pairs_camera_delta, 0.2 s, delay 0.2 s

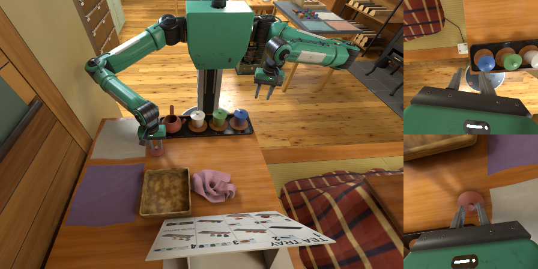R -212 54 849, -2 65 76, -100 5 -7, 30. L 272 -173 820, -2 64 77, -98 -15 10, 40. Base. Camera 725, 2 -65 -76

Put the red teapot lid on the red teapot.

R: position x=+0 y=+2 z=+3 | L: position x=+0 y=+0 z=+0
